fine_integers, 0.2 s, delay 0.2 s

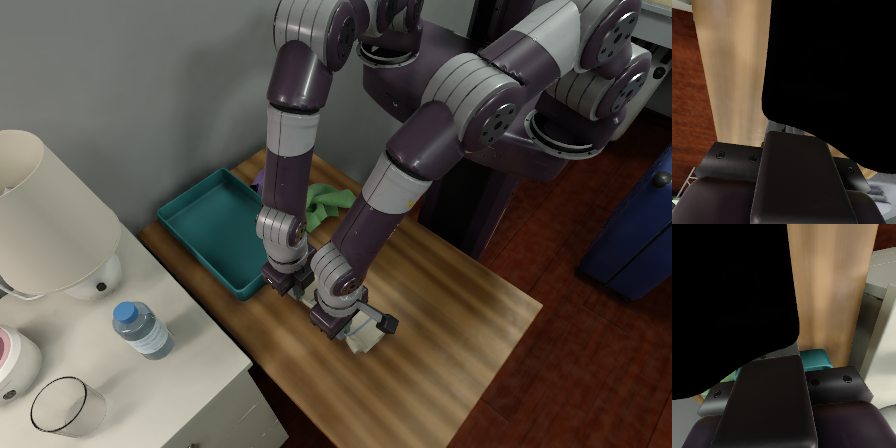R 495 -48 72, 0 0 -100, 100 1 0, 2. L 494 71 71, 0 -1 -100, -100 0 0, 6. Base. Camera 706 275 790, -43 -42 -80, -68 73 -2
49530,-4759,7165,22127,22282,-77,210,49414,7067,7109,22227,-22122,63,624,0,0,0

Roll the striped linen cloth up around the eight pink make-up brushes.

46488,-4783,10099,22111,22349,-193,560,46394,7121,9974,22190,-22102,-26,582,17,5,3
